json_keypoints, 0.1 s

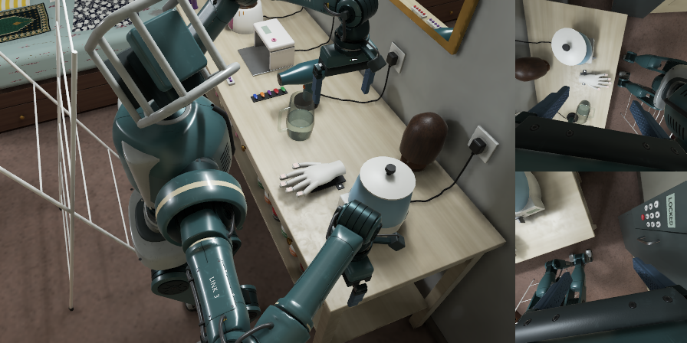R 302 -374 301, 0 0 -100, 0 -100 0, 110. L 417 -35 491, 0 0 -100, -100 0 0, 110. Base. Camera 38 -692 1117, 16 61 -78, 96 -27 -1
{"right": {"points": [302.2, -373.8, 421.3, 302.3, -308.7, 301.3, 302.2, -438.7, 301.2]}, "left": {"points": [416.8, -34.8, 611.5, 351.7, -34.9, 491.5, 481.7, -35.0, 491.4]}, "base": [0.0, 0.0, 0.000]}

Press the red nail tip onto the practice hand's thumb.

{"right": {"points": [302.5, -373.3, 421.5, 302.5, -308.3, 301.5, 302.5, -438.3, 301.5]}, "left": {"points": [416.7, -31.2, 610.0, 351.7, -32.2, 490.0, 481.6, -30.6, 489.9]}}
